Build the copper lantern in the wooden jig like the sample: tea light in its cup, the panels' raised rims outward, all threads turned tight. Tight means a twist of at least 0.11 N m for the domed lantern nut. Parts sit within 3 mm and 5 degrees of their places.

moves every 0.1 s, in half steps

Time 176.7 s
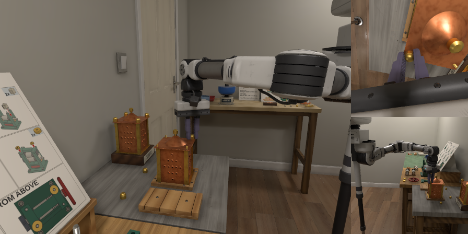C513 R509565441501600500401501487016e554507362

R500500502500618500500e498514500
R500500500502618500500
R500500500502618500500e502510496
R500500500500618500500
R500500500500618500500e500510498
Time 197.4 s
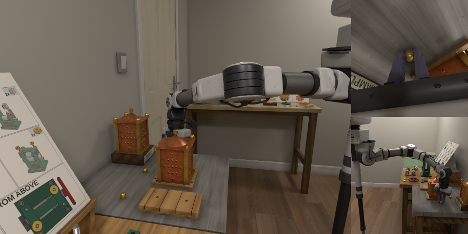C513 R494594462497599489577495437017e536513390

R502434504502460500500e504460500
R500420500502450498500
R495406492502440498500
R490400483500436500500
R480404468500434500500e515452486
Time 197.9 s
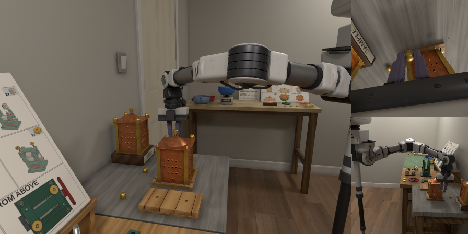C513 R493572460503599490598495480017e538502389

R473414453498434498500e517452486
R470430445498438498500e516460484
R472444447498446498500e514472484
R477460456498458498500e511480489
R483474470498470500500
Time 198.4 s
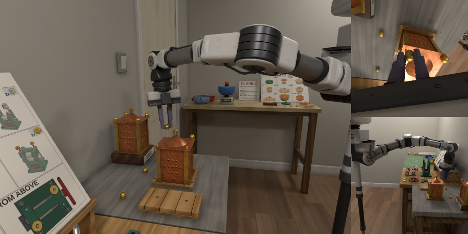C513 R487557449509599491597494525017e542493385

R490490483
R495496494500496500500
hold
R500500502500500500500
hold
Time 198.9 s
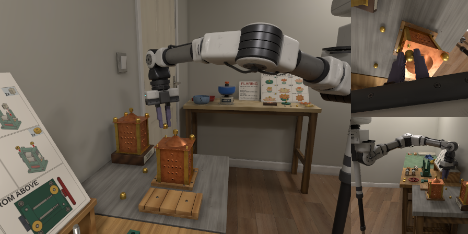C513 R485556447509599491595494531017e542493385

R500502500
R502512498
R502522498
R502526500
R500524500
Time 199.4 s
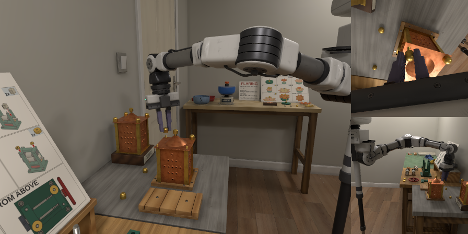C513 R486560447509599491595494531017e542494384

R500520500
R500518500
R500516500
R500516500
hold
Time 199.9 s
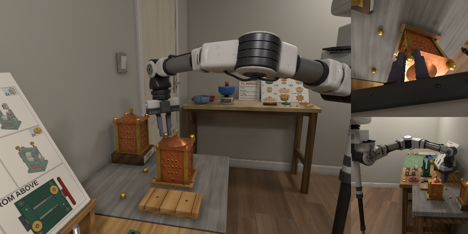C513 R486564447509599491595495531017e541497384

hold
R500506500500534500500e500498502
R500506500500568500500
R500504500500586500500
R500504500500588498500e501504494
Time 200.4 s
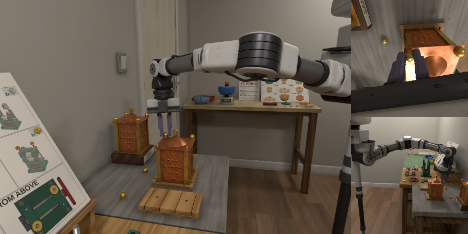C513 R486564447505599489600495495017e541497384

R500504500500588498500
R500504500500588500500
R500504500500588500500e506504485
R498504500500588498500
R498504500500588498500
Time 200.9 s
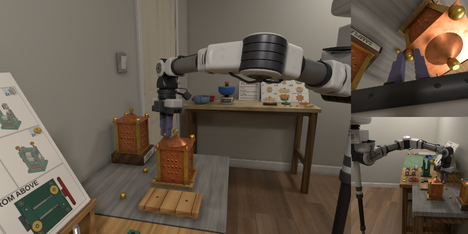C513 R486564447495599489562494422017e543498380

R498504500500590500500e508510481
R498504500500590500500
R498504500500588500500e510510479
R498504500500588500500
R498504502500588500500e508514481
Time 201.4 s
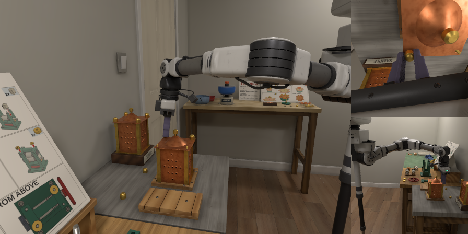C513 R486564446489599496490495401017e545501375

R498504502500588500500
R498504502500588500500e508512483
R498504502500590500500
R498504502500590500500
R498504502500588500500e505516489
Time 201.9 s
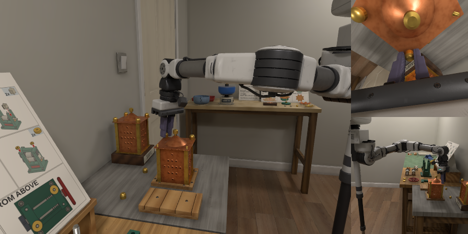C513 R486564446489599504428495430017e547505371

R498504502500588500500
R500502502500588502500
R500502502500588502500e500520496
R500502502500588502500
R500502502500590500500e494516505
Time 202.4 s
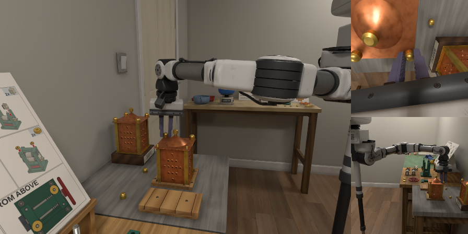C513 R486564446496599511400495507017e547509370

R500502502500588500500
R500502502500588500500e491512511
R500502502502588500500
R500502502502588500500e491508513
R500502502500588502500
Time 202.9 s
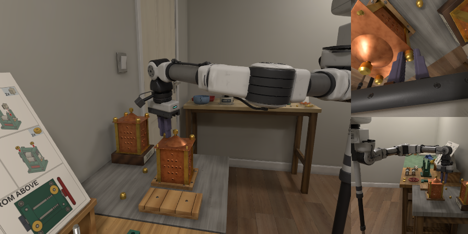C513 R486564447506599511434495575017e545512373

R500502502500588502500e490502517
R500502502500588500500
R500502502502586500500
R500502500502586500500e490502517
R500502500502588502500
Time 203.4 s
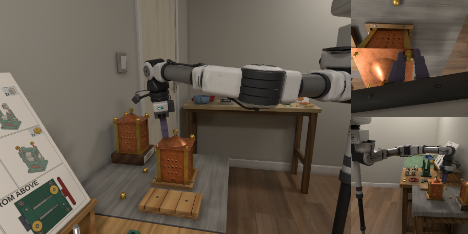C513 R486565447512599505497495600017e542513378

R500502500500588502500
R500502500500582500500e492500515
R500502500500552500500
R500502500500522500500
hold
